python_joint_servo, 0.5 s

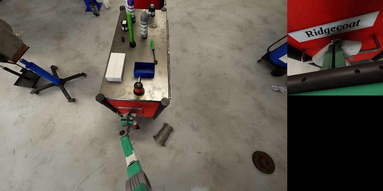R joints -41 -3 6 56 -83 -28 -76, 407 156 714, 82 0 -58, 0 -100 0, 4. Torso joints 363. Base. Camera 256 4 1651, 36 2 -93, 7 -100 0
arm.servo_j([-0.715, -0.049, 0.097, 0.976, -1.440, -0.497, -1.327])
arm.gripper.move(0.004)
torso.move(0.363)
base.move(0.000, 0.000, 0.000)

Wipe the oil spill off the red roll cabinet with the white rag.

arm.servo_j([-0.769, -0.210, 0.159, 1.145, -1.782, -0.357, -1.089])
arm.gripper.move(0.000)
